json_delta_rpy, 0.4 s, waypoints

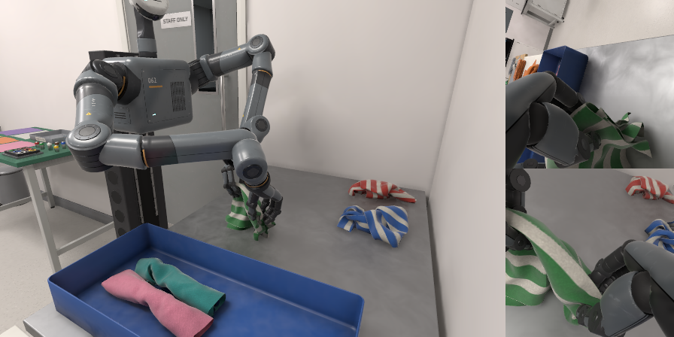R 561 -137 880, -29 -2 -96, 35 93 -13, 8, tips 18 37 122, 25 62 124, 6 63 124, -14 61 121. L 459 -69 905, 33 -19 -93, 50 86 0, 0, tips 18 -43 121, 25 -59 125, 6 -58 124, -13 -53 121. Base. Camera 885 -756 1260, -45 83 -32, 88 48 0

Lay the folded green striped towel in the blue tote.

{"right": {"position": {"x": -0.2, "y": -0.2, "z": 0.1}, "grip": 0.00, "thumb": {"thumb_x": 2.8, "thumb_y": 25.5, "thumb_z": -11.0}, "index": {"index_x": -1.3, "index_y": -16.3, "index_z": -5.3}, "middle": {"middle_x": 0.0, "middle_y": -11.0, "middle_z": -3.1}, "ring": {"ring_x": 0.3, "ring_y": -5.0, "ring_z": 0.0}}, "left": {"position": {"x": 0.0, "y": 0.0, "z": 0.1}, "thumb": {"thumb_x": 3.1, "thumb_y": -21.5, "thumb_z": -10.5}, "index": {"index_x": -1.9, "index_y": 18.2, "index_z": -7.3}, "middle": {"middle_x": 0.0, "middle_y": 7.9, "middle_z": -3.6}, "ring": {"ring_x": -0.2, "ring_y": 0.4, "ring_z": -0.2}}}
